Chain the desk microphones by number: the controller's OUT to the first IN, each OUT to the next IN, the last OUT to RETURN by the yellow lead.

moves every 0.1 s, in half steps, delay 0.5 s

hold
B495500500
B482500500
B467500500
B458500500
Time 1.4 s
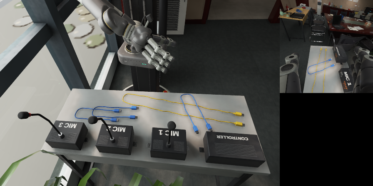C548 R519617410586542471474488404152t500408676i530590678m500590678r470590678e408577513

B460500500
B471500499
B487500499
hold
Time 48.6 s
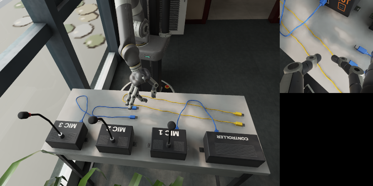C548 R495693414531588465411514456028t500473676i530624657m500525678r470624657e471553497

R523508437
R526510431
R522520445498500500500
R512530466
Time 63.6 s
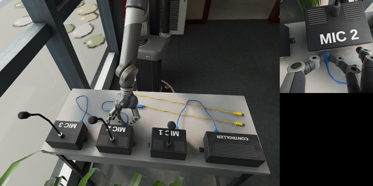C548 R464698375489590458405504532010t500482674i530594676m500515677r470595676e492565470

R497502490
R498500496
R498500500
R498500504
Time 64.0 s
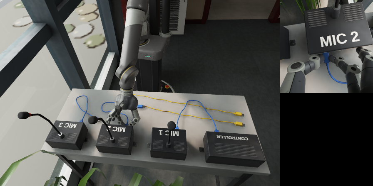C548 R464698373489590458406504533010t500482674i530594676m500516677r470595676e493566469

hold
R498498500
hold
hold
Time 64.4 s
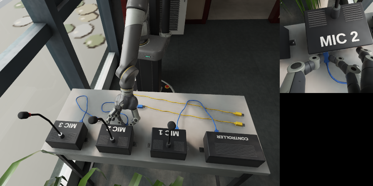C548 R464698373489590457406504533010t500482674i530594676m500515677r470595676e493566469

Rt500514494m500478490
Rt500501500m500499500
Rt500499500m500501500
Rt500498500m500502500
Rt500497499m500503499
Rt500497500m500503500
Rt500497500
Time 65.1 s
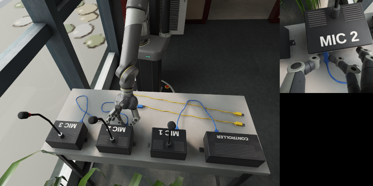C548 R464698373489590457406504533011t500481674i530594676m500515677r470595676e493566470

Ri500502499m500502500r500502499
Rt500499500i500506497m500502500r500505497
Rt500499500m500502500
R501490506r500504498
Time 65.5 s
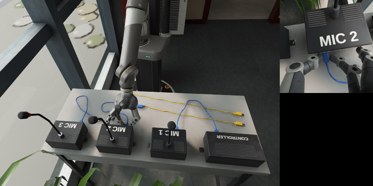C548 R464698373489590457406504533019t500477675i530594676m500519677r470595676e493566470

R504470516502500500500
R514456537504494498500i500511494m500501500r500510495
R526454565506482497500t500499501i500517490m500502501r500515491
R534460587507470493500t500498501i500519488r500516489
R541470594513458488500i500514490r500515489
